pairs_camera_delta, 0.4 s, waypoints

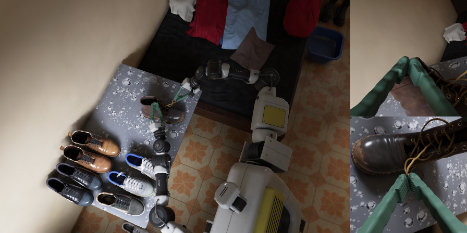R 10 -111 1576, -59 48 65, -80 -37 -47, 0. L -116 -68 1490, -18 -92 34, 72 12 69, 0. Camera 1540, -4 -38 -93

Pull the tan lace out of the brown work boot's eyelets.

R: position x=+29 y=+68 z=-16 rotation rx=-1.5 ry=-1.3 rz=+6.4 grip=-1 | L: position x=-2 y=+4 z=+9 rotation rx=-1.0 ry=+0.0 rz=-0.2 grip=+1
